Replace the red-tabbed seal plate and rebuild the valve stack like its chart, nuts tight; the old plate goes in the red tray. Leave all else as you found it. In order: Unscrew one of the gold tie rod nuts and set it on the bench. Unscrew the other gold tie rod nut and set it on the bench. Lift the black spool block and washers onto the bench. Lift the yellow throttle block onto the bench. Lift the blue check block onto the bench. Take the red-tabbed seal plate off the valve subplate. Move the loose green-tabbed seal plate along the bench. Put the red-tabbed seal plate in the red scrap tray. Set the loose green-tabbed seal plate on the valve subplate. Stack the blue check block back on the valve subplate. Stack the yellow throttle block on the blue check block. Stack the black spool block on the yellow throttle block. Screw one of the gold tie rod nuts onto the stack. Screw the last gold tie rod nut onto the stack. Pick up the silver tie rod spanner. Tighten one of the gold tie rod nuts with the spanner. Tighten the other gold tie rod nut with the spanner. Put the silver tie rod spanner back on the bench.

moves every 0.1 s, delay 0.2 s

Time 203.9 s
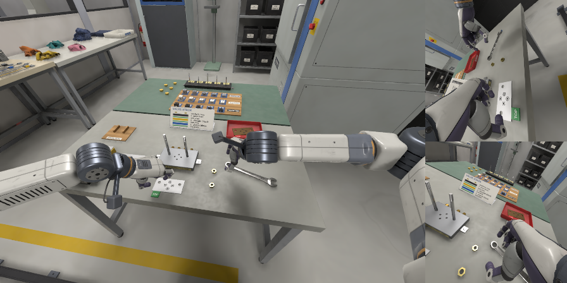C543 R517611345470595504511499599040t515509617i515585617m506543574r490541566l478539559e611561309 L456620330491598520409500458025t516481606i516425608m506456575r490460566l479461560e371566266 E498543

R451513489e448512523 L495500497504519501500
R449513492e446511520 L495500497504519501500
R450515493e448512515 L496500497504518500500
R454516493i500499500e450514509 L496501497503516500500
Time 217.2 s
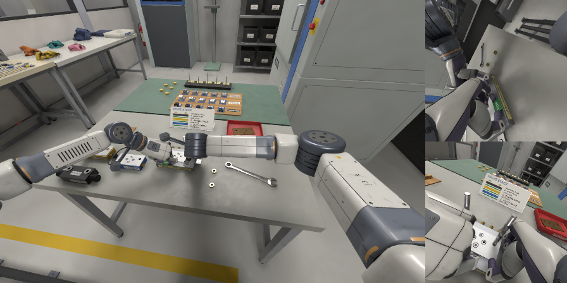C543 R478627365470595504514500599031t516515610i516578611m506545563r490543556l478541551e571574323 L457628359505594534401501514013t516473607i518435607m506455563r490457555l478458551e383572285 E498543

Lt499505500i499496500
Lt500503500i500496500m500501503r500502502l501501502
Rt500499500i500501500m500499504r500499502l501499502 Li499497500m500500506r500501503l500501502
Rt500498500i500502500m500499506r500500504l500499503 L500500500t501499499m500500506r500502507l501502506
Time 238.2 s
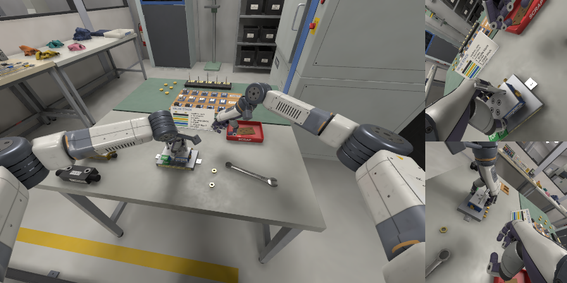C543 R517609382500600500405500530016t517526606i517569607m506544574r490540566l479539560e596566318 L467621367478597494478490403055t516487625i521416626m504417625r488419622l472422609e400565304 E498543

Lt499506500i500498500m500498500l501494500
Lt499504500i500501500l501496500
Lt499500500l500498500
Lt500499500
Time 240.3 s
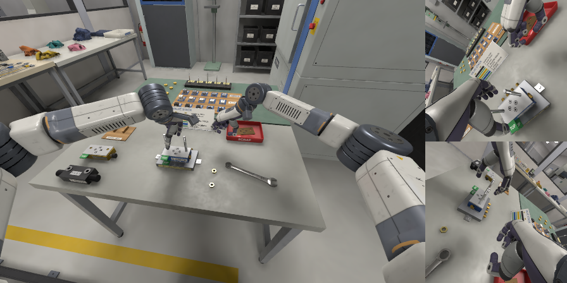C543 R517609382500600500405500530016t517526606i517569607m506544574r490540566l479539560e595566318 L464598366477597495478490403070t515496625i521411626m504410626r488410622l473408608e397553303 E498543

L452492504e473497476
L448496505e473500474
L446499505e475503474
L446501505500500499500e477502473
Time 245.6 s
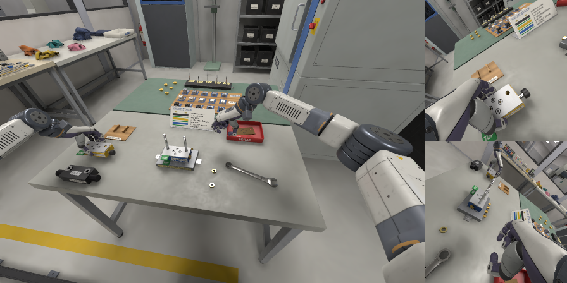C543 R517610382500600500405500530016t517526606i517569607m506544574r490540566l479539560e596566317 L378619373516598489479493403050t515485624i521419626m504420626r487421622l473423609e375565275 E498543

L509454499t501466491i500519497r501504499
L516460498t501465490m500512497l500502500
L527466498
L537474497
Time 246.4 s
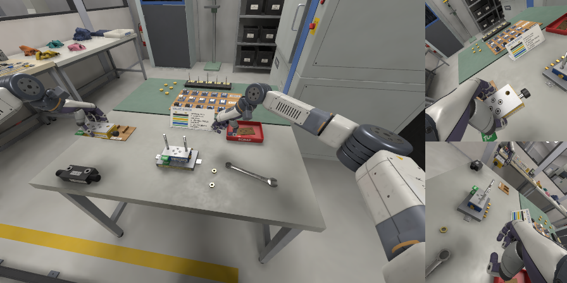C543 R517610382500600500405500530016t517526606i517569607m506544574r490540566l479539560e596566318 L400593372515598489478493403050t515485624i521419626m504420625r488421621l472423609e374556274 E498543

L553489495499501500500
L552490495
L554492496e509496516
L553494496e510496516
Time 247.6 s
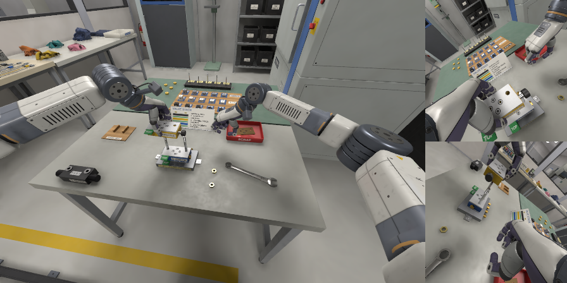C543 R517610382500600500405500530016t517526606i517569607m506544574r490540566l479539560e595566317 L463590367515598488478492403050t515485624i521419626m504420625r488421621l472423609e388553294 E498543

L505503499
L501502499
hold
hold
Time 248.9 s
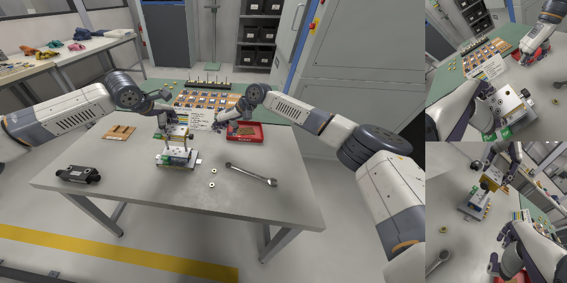C543 R517610382500600500405500530016t517526606i517569607m506544574r490540566l479539560e596566318 L467593367517598488477492403050t515485624i521419626m504420625r488421621l472423609e389555295 E498543

L499499500
L499500500501499499500
L499501499
L500501499
L500501500
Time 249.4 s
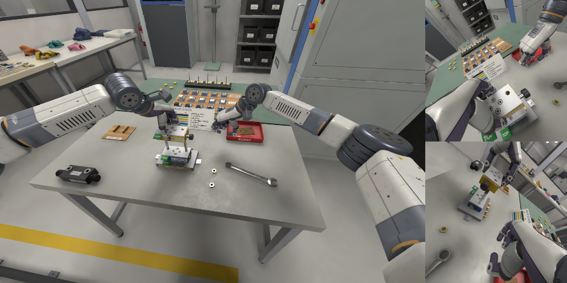C543 R517610382500600500405500530016t517526606i517569607m506544574r490540566l479539560e596566318 L466594367518598489478493403050t515485624i521419626m504420625r488421621l472423609e389556295 E498543

hold
L500500500
hold
L500498499
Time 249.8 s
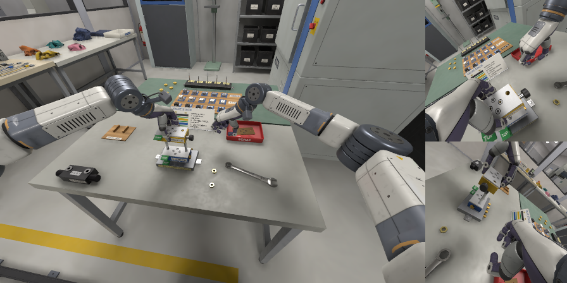C543 R517610382500600500405500530016t517526606i517569607m506544574r490540566l479539560e596566318 L466595367518598489478493403050t515485624i521419626m504420625r488421621l472423609e389556295 E498543

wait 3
L500503500
L500507499
L500509499e499501499
L500506500e500499500
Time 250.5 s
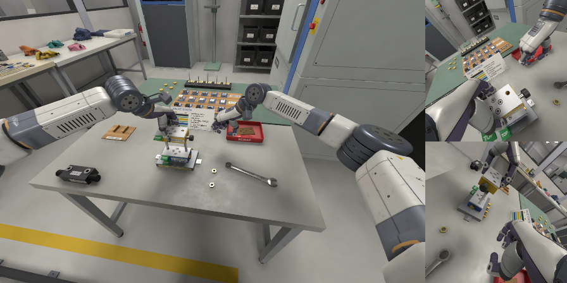C543 R517610382500600500405500530016t517526606i517569607m506544574r490540566l479539560e596566318 L466596367518598489478493403050t515485624i521419626m504420625r488421621l472423609e389557295 E498543

L500504500
hold
L500500499
L500499500
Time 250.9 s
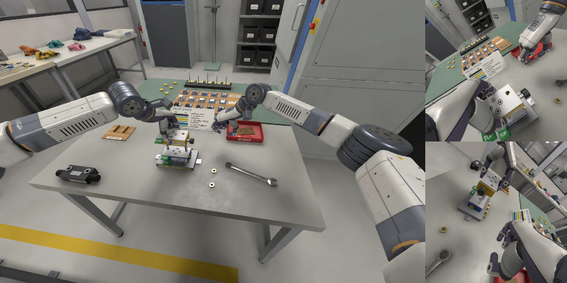C543 R517610382500600500405500530016t517526606i517569607m506544574r490540566l479539560e596566318 L466599367518598489478493403050t515485624i521419626m504420625r488421621l472423609e388557294 E498543

L500499500
hold
L500499499
hold
hold
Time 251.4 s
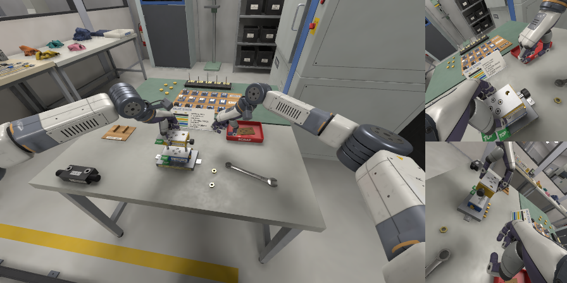C543 R517610382500600500405500530016t517526606i517569607m506544574r490540566l479539560e596566318 L466600367518598489478493403050t515485624i521419626m504420625r488421621l473423609e388557294 E498543

hold
L500499500
Lt500466491m502511498r500503500l500501500
hold
hold
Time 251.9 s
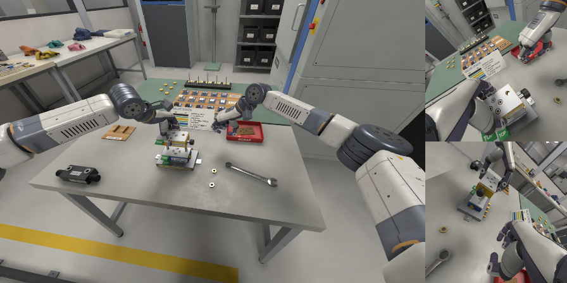C543 R517610382500600500405500530016t517526606i517569607m506544574r490540566l479539560e596566318 L466600367518598489478493403050t515485624i521419626m504420625r488421621l473423609e388558294 E498543

L501499500500501500500
L501499499500502500500
L500500499
L500500500
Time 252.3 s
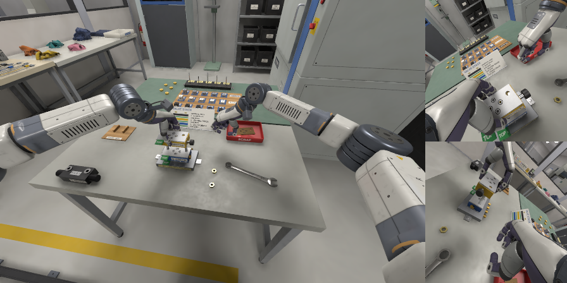C543 R517610382500600500405500530016t517526606i517569607m506544574r490540566l479539560e596566318 L467601367518598489477493403050t515485624i521419626m505420626r488420622l473422609e389558294 E498543

hold
L500500500
L500500500
L500501499
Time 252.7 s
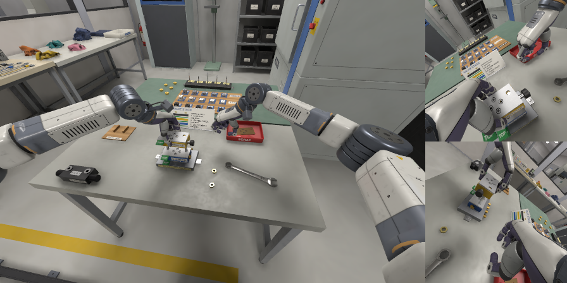C543 R517610382500600500405500530016t517526606i517569607m506544574r490540566l479539560e596566318 L467601367518598489477493403050t515485624i521419626m505420626r488420622l473422609e389558294 E498543

hold
Lt501467491i499518497m500511497l500503500
hold
hold
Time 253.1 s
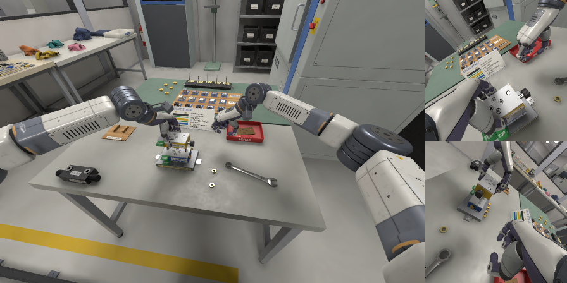C543 R517610382500600500405500530016t517526606i517569607m506544574r490540566l479539560e596566317 L467602366518598489477493403050t515485624i521419626m505419626r488420622l473423609e388558294 E498543

L499502500
L499506500t501466491i500519497m500512498l500501500
L499508500
L500507500
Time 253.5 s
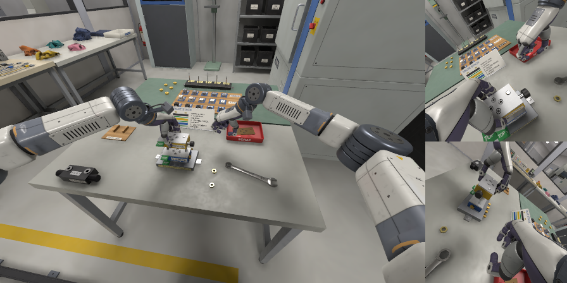C543 R517610382500600500405500530016t517526606i517569607m506544574r490540566l479539560e596566318 L466603367518598489477493403050t515485624i521419626m504420625r487420622l473423609e388559294 E498543

L500504500
L500501499
L500500500
L500500500
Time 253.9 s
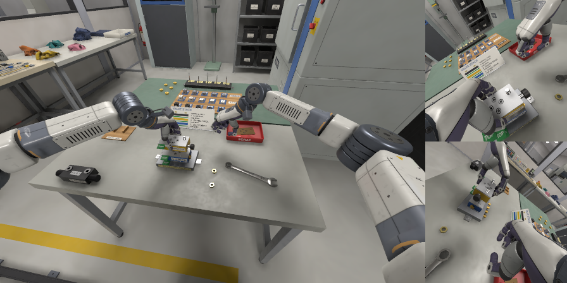C543 R517610382500600500405500530016t517526606i517569607m506544574r490540566l479539560e596566318 L466606367518598489476493403050t515485624i521419626m504420626r487420622l473423609e388560294 E498543

Lt501467491i499518497m501511497
L500500500
hold
L500501499
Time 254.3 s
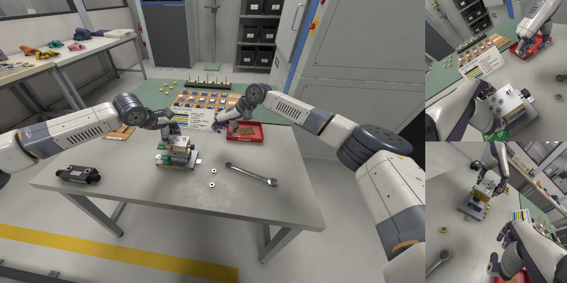C543 R517610382500600500405500530016t517526606i517569607m506544574r490540566l479539560e596566318 L466607367518598489476493403050t515485624i520419626m504420625r487420622l473423609e388561294 E498543

Lt502466491i500519497
hold
L500498500
hold
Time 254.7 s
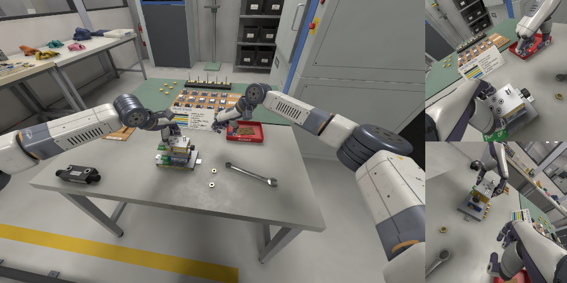C543 R517610382500600500405500530016t517526606i517569607m506544574r490540566l479539560e596566318 L466608367518598489476493403050t515485624i521419626m504420625r487420622l473423609e388561294 E498543

hold
L500503500500499500500
L500508500500498500500
L500511499
L500510499
L500508500
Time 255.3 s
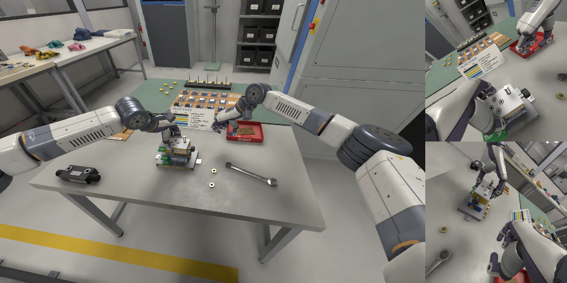C543 R517610382500600500405500530016t517526606i517569607m506544574r490540566l479539560e596566318 L466611367518598489478493403050t515485624i521419626m505420625r487420622l473423609e389562294 E498543

L500506500t501474494i500514498m500509498
L500503500t500491499i500505500m500503500r500501500l500501500
L500501500t500501500i500499500m500499500r500499500l500499500
Lt500503500i500497500m500497500r500496500l500496500
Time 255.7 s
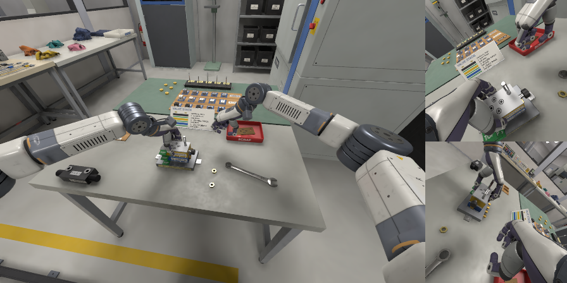C543 R517610382500600500405500530016t517526606i517569607m506544574r490540566l479539560e596566318 L467614367518598489478493403051t516485625i521419626m504420625r487420622l473423609e389564294 E498543

L500500499t500503500i500495500m500495500r500495500
Lr500497500l500496500
Lt500508500i500494500m500495500r500496500l500491500
Lt500506500i500499500m500498500
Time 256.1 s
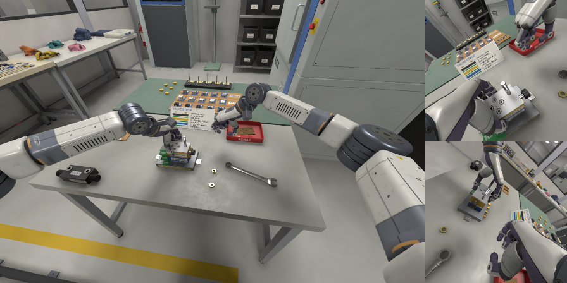C543 R517609382500600500405500530016t517526606i517569607m506544574r490540566l479539560e596566318 L467614367518598489478493403059t516489625i521414626m504415626r487416622l473419609e389564294 E498543

Lt500504500r500497500
hold
Lt500499500
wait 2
L500499500t500502500i500497500m500497500r500497500
L500497500
L500493500
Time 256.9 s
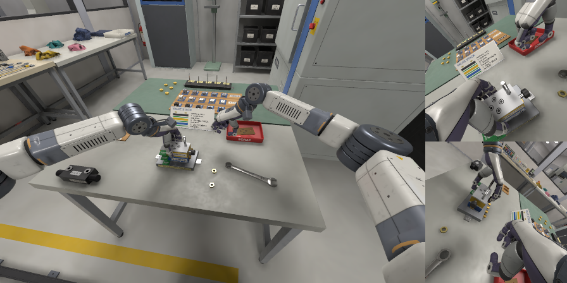C543 R517609382500600500405500530016t517526606i517569607m506544574r490540566l479539560e596566318 L466614367518598489478493403065t515494625i521413626m504413626r487413622l473411609e389564294 E498543

L500489500
L500481500e499487501
L499472500e498485500
L495466499e498486499
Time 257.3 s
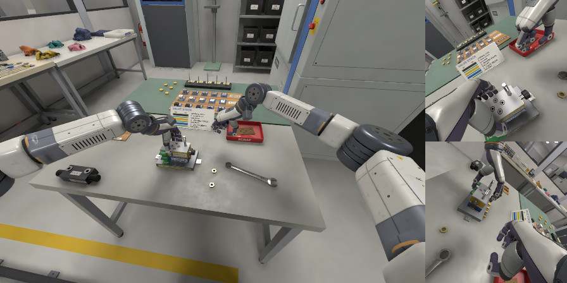C543 R517609382500600500405500530016t517526606i517569607m506544574r490540566l479539560e596566318 L466612367518598489478493403070t515495625i521410626m504410626r487410622l473411609e389563294 E498543

L490465498e494485495
L480470495
L471477493
L460485491
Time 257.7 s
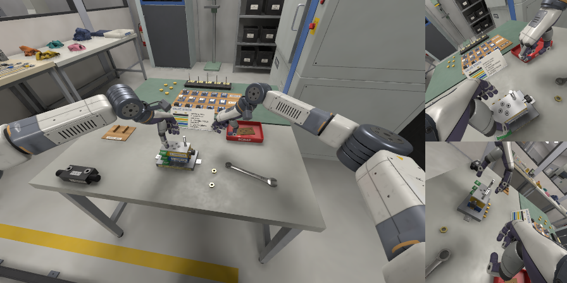C543 R517609382500600500405500530016t517526606i517569607m506544574r490540566l479539560e595566318 L463596366518598489478493403070t515495625i521410626m504410626r487410622l473411609e386555292 E498543

L453493489
L449498487
L448499487e478499464
L448500488e481498465
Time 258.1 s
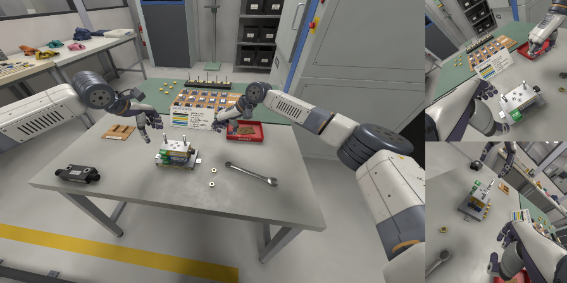C543 R517608382500600500405500530016t517526606i517569607m506544574r490540566l479539560e596565318 L449591362518598489478493403070t515495625i521410626m504410626r487410622l473411609e379554283 E498543

L448502488e484498467
L450507488
L451511488500500501500
L451515488
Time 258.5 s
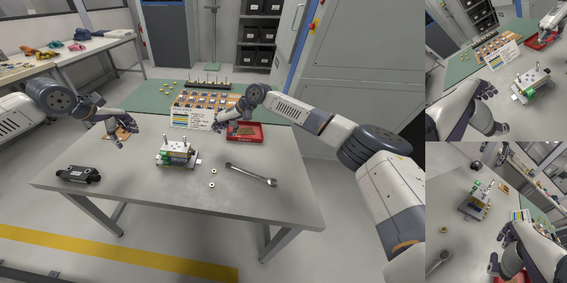C543 R517610382500600500405500530016t517526606i517569607m506544574r490540566l479539560e596566318 L424592356518598489478493403070t515495625i521410626m504410626r487410622l473411609e369555265 E498543

L451518489
L453521489500500501500
L453522489
L453522489500500501500
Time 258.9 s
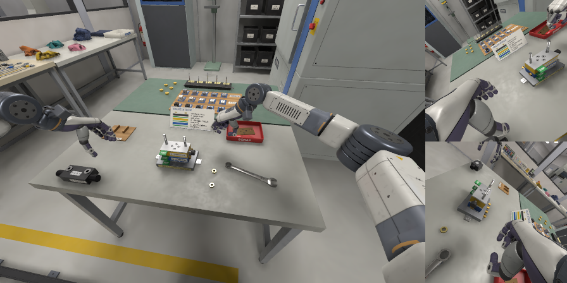C543 R517610382500600500405500530016t517526606i517569607m506544574r490540566l479539560e596566318 L406598352517598489478493403070t515495625i521410626m504410626r487410622l473411609e366556255 E498543

L454521489
L459519490500500501500
L466516492
L476511495500500501500
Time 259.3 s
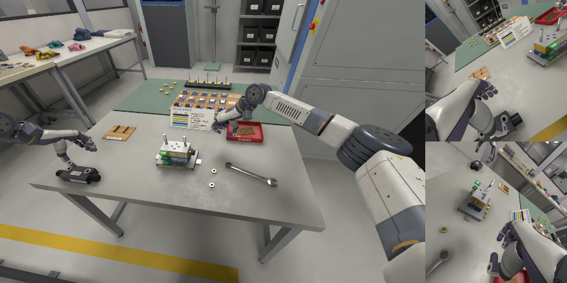C543 R517610382500600500405500530016t517526606i517569607m506544574r490540566l479539560e596566318 L384608346516598489478493403070t515495625i521410626m504410626r487410622l473411609e365557246 E498543

L484507497
L492504498
hold
hold
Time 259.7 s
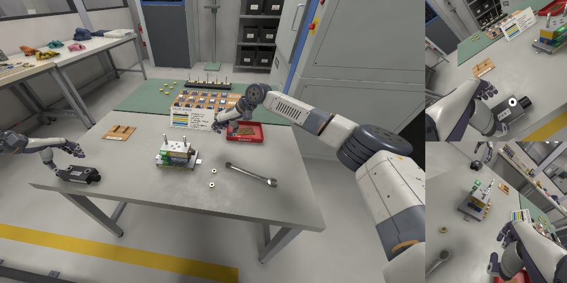C543 R517610382500600500405500530016t517526606i517569607m506544574r490540566l479539560e596566318 L375612344516598489478493403070t515495625i521410626m504410626r487410622l473411609e365557245 E498543

hold
L500506500
L500513500
L500519500500501500500
L501521500
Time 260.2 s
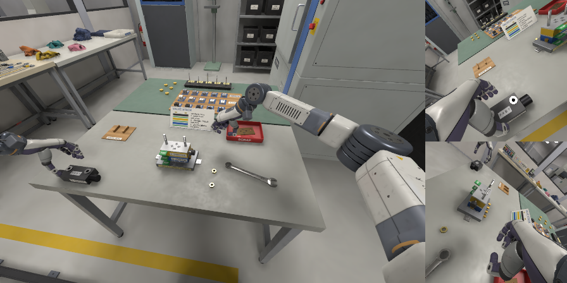C543 R517610382500600500405500530016t517526606i517569607m506544574r490540566l479539560e595566318 L374613344515598490478493403070t515495625i521410626m504410626r487410622l473411609e364557245 E498543

L501517500
L500512500
L499510500
L500511500t500499500i500502500m500502500r500501500l500499500
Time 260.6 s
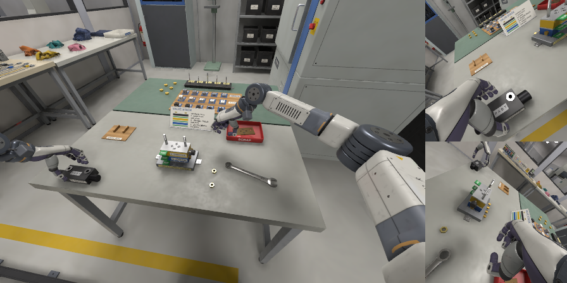C543 R517610382500600500405500530016t517526606i517569607m506544574r490540566l479539560e596566318 L374621344515598489477493403070t515495625i521410626m504410626r487410622l473411609e365559246 E498543

L500512500t500494500i500501500
L500511500t500497500i500503500m500504500r500504500l500502501
L500507500i500503500
L500503500
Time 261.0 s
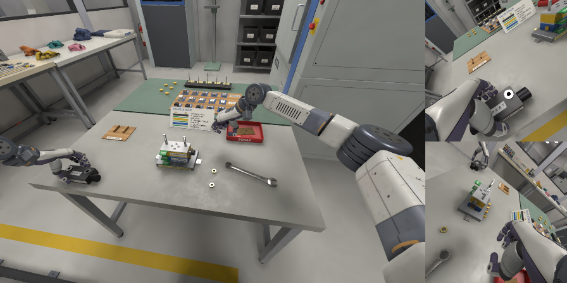C543 R517610382500600500405500530016t517526606i517569607m506544574r490540566l479539560e596566318 L374626344515598489477493403066t515493625i521411626m504412626r487411622l473410609e365560247 E498543

L500501500t500491500i500502500m500502500
Lt500501500i500499500m500501500
Lt500489499i500505499m500504499r500504500l500504500
Lt499500500i500503500m500504500l500502500
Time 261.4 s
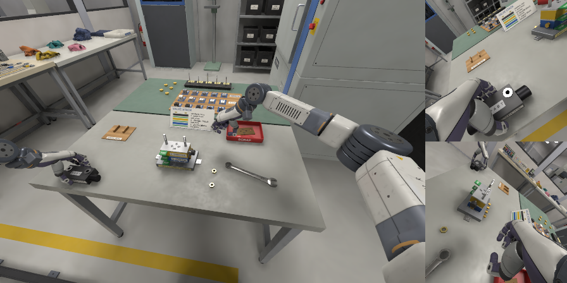C543 R517610382500600500405500530016t517526606i517569607m506544574r490540566l479539560e595566318 L374628344515598489477493403061t516491625i521414626m504414626r487414622l473412610e365560247 E498543

Li500504500l500502499
hold
Lt500492499i500504499m500502499r500505500l500505500
L500499500t502474495i500513498m500506498
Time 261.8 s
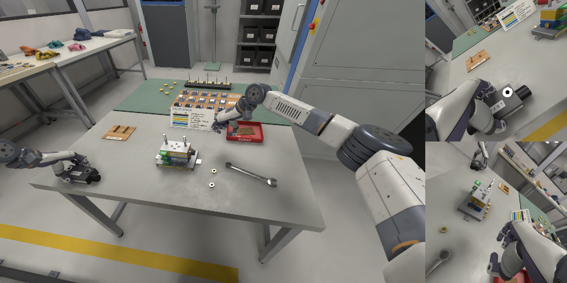C543 R517610382500600500405500530016t517526606i517569607m506544574r490540566l479539560e596566318 L374628344515598489477493403055t515488625i521417626m504418625r487418622l473415610e365560247 E498543

Lt503459488i500521497m500511498
L500497500t504456485i499524496m500513497r500506499
L500496500t504456484i499526495m500515497r500507499l500503500
L500494500i499527495
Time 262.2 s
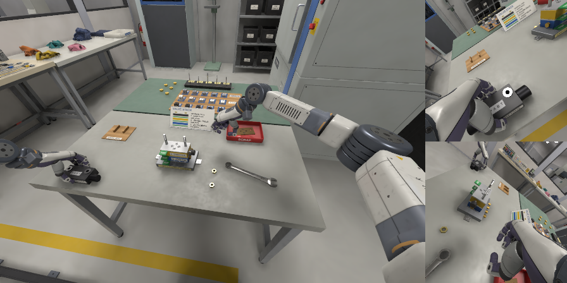C543 R517610382500600500405500530016t517526606i517569607m506544574r490540566l479539560e596566318 L374628344515598489477493403050t515484624i521418625m504419625r487420622l473420610e365560247 E498543

L500492500r501507499
L501489500t503459486
L501490500t502462487i500525495m501514497
L500491500t501464489i500523496m501513497r501506499
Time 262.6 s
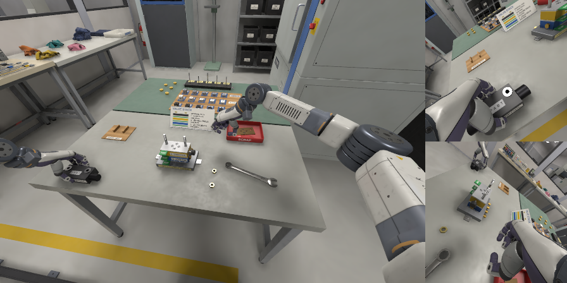C543 R517610382500600500405500530016t517526606i517569607m506544574r490540566l479539560e596566317 L374626343515598489477493403049t516483624i520418625m504419625r487421622l473422610e365560246 E498543

Lt500467491i500521497m501512498
Lt500470492i500520497m501511498r500505499
Lt500471493i500519497
L500490500t500472493i500517497m500510498r500504499
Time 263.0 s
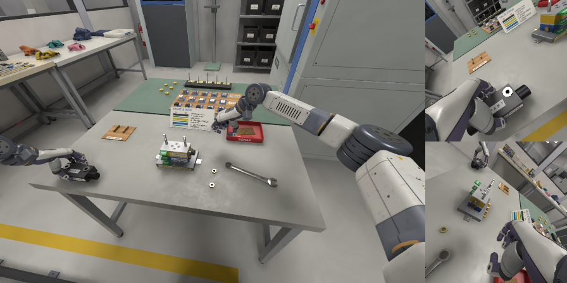C543 R517610382500600500405500530016t517526606i517569607m506544574r490540566l479539560e596566317 L374624344515598489477493403050t516484625i520418625m504419625r488421622l473422610e365559246 E498543

L500477500
L501463501t500471493
L502453500t501468491i500519497
L507451501t501466491i500520497m501511498r501505499
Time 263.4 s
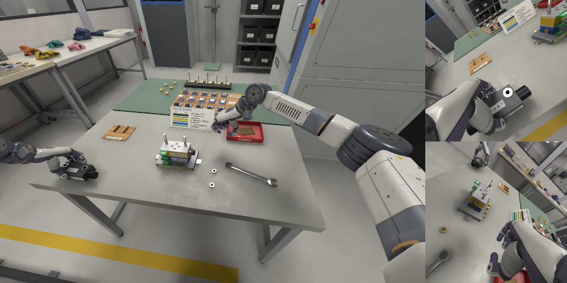C543 R517610382500600500405500530016t517526606i517569607m506544574r490540566l479539560e596566317 L374619344515598489477493403050t515485625i520419625m504420625r487421621l473422610e365558245 E498543

L514454503t501465490
L525462506l499501500e500494508
L536472508l499500500e500495511
L546480510m500512497e501497515
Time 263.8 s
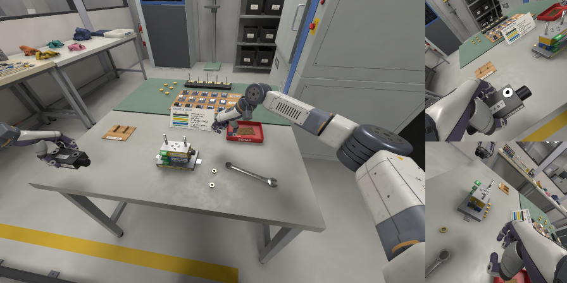C543 R517610382500600500405500530016t517526606i517569607m506544574r490540566l479539560e596566318 L378600345515598490478493403050t515484624i521419625m504419625r488421621l473422610e365556246 E498543

L551485512l500501500e503499519
L554486513e505499523
L554487513e506499526
L554488512e508499529
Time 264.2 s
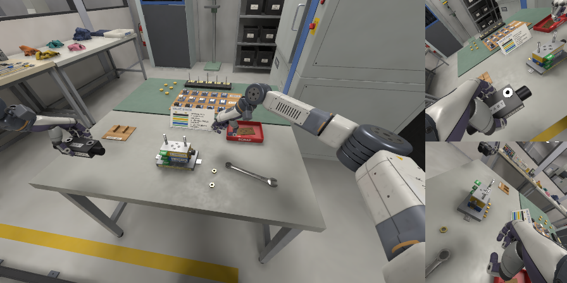C543 R517610382500600500405500530016t517526606i517569607m506544574r490540566l479539560e596566317 L398593349515598489477493403050t515484624i521419625m504420625r488421621l472422610e366555253 E498543

L554488512e510498531
L554490512e512498533
L555492513e515497535
L555495513e517497535
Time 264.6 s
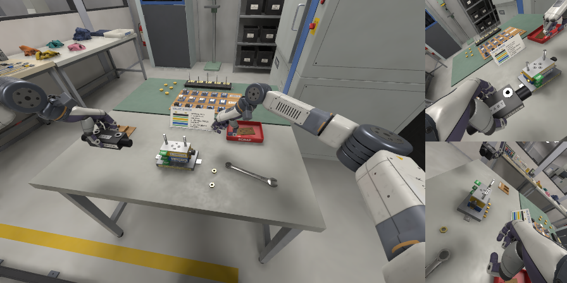C543 R517610382500600500405500530016t517526606i517569607m506544574r490540566l479539560e596566317 L417589354515598489477493403050t515484624i521419625m504420625r488421621l472422609e369554263 E498543

L556497513
L555499512
L553498512
L549499511
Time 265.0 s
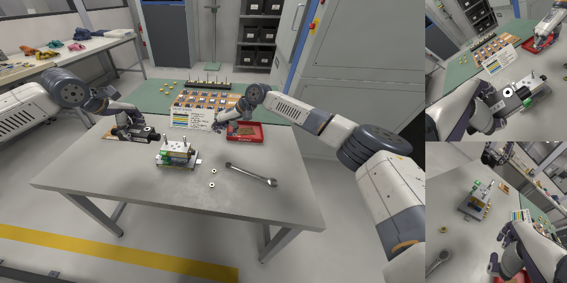C543 R517610382500600500405500530016t517526606i517569607m506544574r490540566l479539560e596566317 L444588361515598489477493403050t515484624i521419625m504420625r488421621l472422609e378554282 E498543

L541501509e523498527
L530503507e518498519
L519503504l501501500e512498512
L509502502
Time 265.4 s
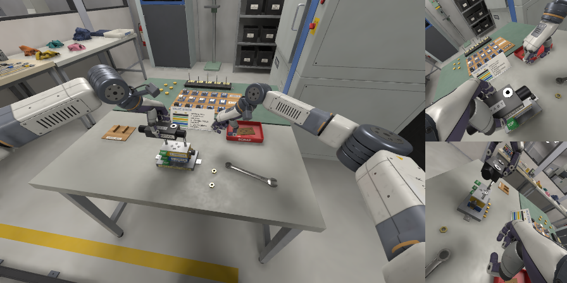C543 R517610382500600500405500530016t517526606i517569607m506544574r490540566l479539560e595566317 L463590365515598489477493403050t515484624i521419625m504420625r488421621l472422609e388554294 E498543

L503501500
L500501499
hold
hold
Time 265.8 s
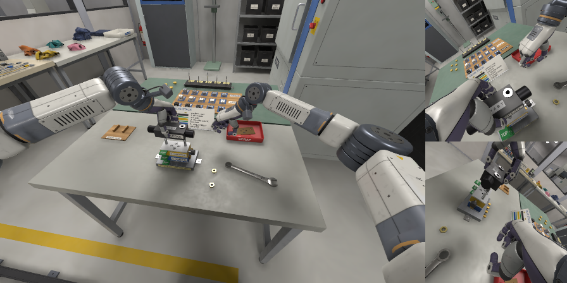C543 R517609382500600500405500530016t517526606i517569607m506544574r490540566l479539560e596566317 L467591366515598489477493403050t515484624i521419625m504420625r488421621l473422609e389553295 E498543

hold
L500498500500499500500
L500500500500499499500
L501501499
L500501499
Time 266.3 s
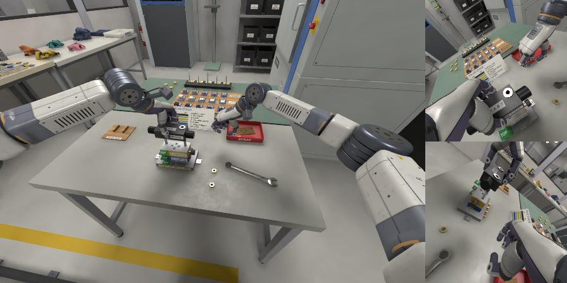C543 R517609382500600500405500530016t517526606i517569607m506544574r490540566l479539560e596566318 L467591367515598489478493403050t515484624i521419625m504420625r488421621l473422609e389554295 E498543

hold
hold
hold
L501498500500500499500
